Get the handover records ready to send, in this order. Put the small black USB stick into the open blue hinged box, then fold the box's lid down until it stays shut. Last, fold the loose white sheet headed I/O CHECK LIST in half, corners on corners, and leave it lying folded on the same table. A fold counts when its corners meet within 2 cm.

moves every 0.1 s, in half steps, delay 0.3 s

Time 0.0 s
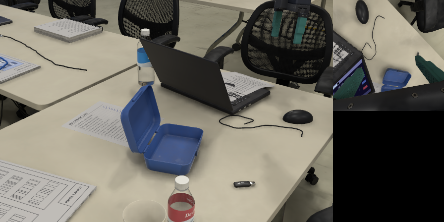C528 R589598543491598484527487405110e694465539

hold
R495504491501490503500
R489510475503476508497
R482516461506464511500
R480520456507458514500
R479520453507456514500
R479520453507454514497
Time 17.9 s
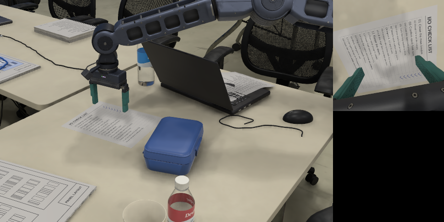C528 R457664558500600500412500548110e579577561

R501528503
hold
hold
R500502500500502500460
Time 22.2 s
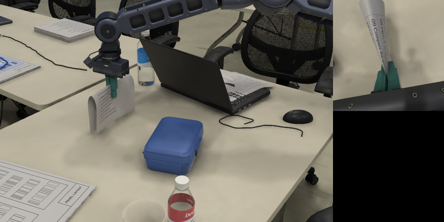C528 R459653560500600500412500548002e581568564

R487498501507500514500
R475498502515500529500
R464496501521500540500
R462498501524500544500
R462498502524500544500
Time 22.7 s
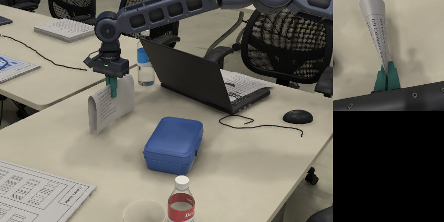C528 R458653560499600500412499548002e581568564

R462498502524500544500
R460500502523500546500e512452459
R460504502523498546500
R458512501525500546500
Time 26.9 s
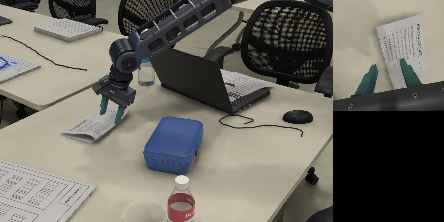C528 R458664543474596514416471546048e584554554

R484502477505498513460
R467508457513496525460
R457528439516494532460
R460546442516494532500
R472562461512496523460e487534437
R486564478507498514477
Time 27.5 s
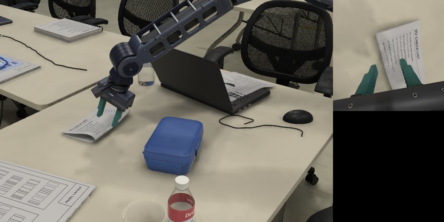C528 R455665539467593517418462544048e584553551

R494546493
R499518502
R508468517500500500500
R518428537
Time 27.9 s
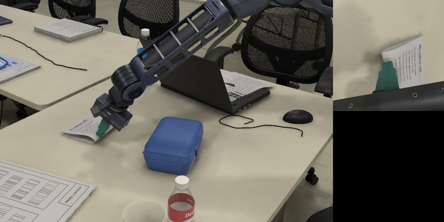C528 R450675533456587522423450540000e582558539

R536424571
R551450600
R561480622
R563494627
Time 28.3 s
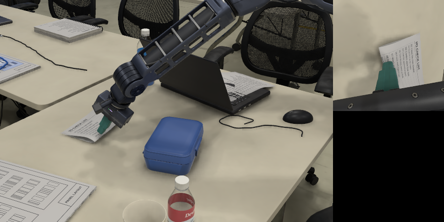C528 R452670536455586523423450539000e582555540

R560514619e525462566
R552536603
R535558568
R519564535
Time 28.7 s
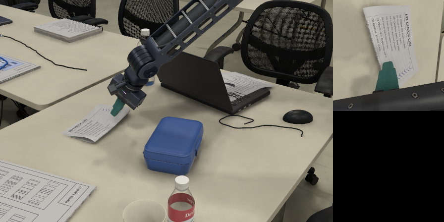C528 R461666556455586523423450539000e588542550

R506550511
hold
R500510500
hold
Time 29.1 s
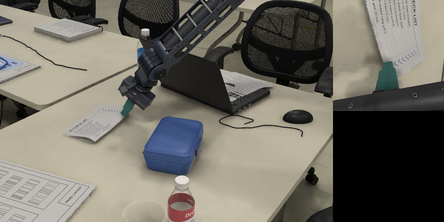C528 R467674566455587522423450539000e589542556

hold
hold
R501456498500500500513
R500414496501500503540
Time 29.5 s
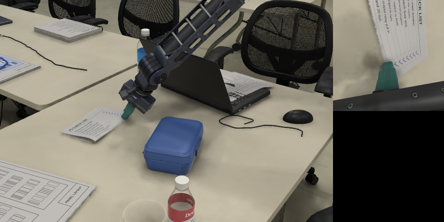C528 R467677567455587523423450539000e588544556

R498376486502500505540
R495370476505500509540
R492370468507500510540e540424470
R493376466506500511540
R495412476505500509540
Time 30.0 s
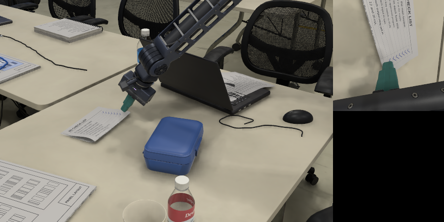C528 R467666566454586523424449539000e592537555

R498452486502500505525
hold
hold
hold
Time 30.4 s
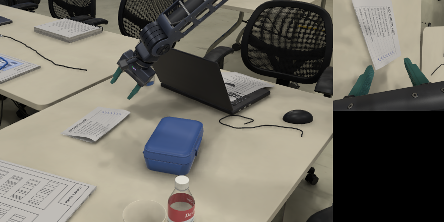C528 R466646561449582525427443537075e598525550

hold
hold
R500498500
hold
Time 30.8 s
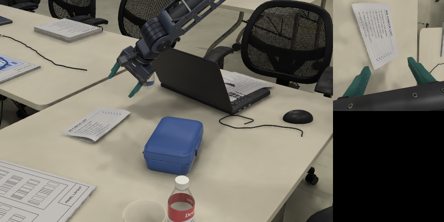C528 R466644560449582526427443537080e598524550

hold
hold
hold
hold
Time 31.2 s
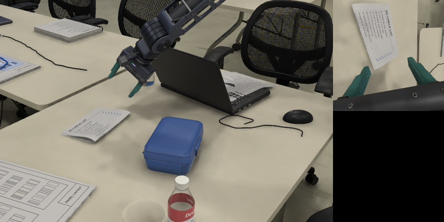C528 R466644560449582526427443537080e599524550

hold
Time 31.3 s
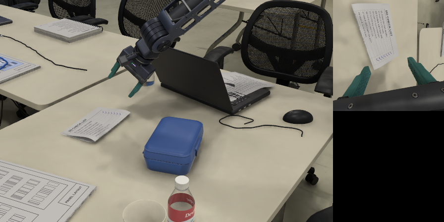C528 R466644560449582526427443537080e599524550

hold
hold
R500500500
done
